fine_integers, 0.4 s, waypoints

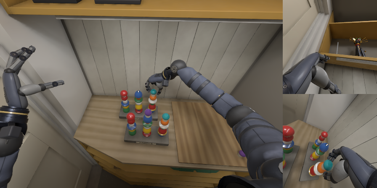R 618 -222 242, 0 -1 -100, 70 71 -1, 42, tips 15 18 124, 23 75 126, 6 75 125, -10 41 64, -22 39 58. L 517 182 554, 72 -69 -3, -41 -39 -82, 96, tips 15 12 123, 21 -106 124, 4 -106 125, -13 -107 122, -28 -104 102. Camera 127 -21 787, 66 -17 -73, -25 -97 0
61843,-22220,24219,-11872,-29083,134,4192,1494,1812,12449,2340,7505,12551,579,7502,12530,-967,4104,6390,-2152,3939,5849,51671,18194,55389,-13997,16458,-20775,9600,1510,1198,12309,2107,-10568,12423,399,-10621,12529,-1252,-10689,12155,-2812,-10439,10221

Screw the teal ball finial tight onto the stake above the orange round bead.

61891,-22033,24219,-1866,-31336,51,4275,1468,1754,12452,2425,7469,12550,576,7554,12530,-969,4006,6571,-2153,3937,5972,51747,18278,55382,-13997,16462,-20783,9600,1510,1198,12309,2107,-10566,12423,399,-10620,12530,-1252,-10689,12155,-2812,-10439,10221
